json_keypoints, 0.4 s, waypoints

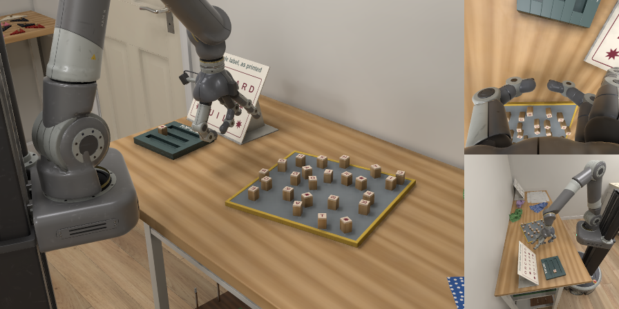R 419 244 83, 3 3 -100, 81 58 4, 20, tips 0 -23 158, 30 122 160, 0 20 160, -30 124 157. Base. Camera 45 -1201 748, 24 87 -44, 95 -30 -5
{"arm": {"points": [416.1, 240.7, 203.3, 403.3, 232.6, 82.6, 435.5, 255.6, 84.2], "thumb": [0.0, -22.7, 158.0], "index": [30.3, 121.7, 159.7], "middle": [0.0, 20.2, 159.8], "ring": [-30.3, 124.3, 157.1]}, "base": [0.0, 0.0, 0.000]}

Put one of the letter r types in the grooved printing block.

{"arm": {"points": [486.7, 92.1, 188.7, 475.4, 82.6, 68.0, 505.8, 108.3, 69.7], "thumb": [0.0, -22.8, 157.3], "index": [30.3, 124.0, 157.3], "middle": [0.0, 20.3, 159.7], "ring": [-30.3, 124.0, 157.0]}, "base": [0.1, 0.0, 0.000]}
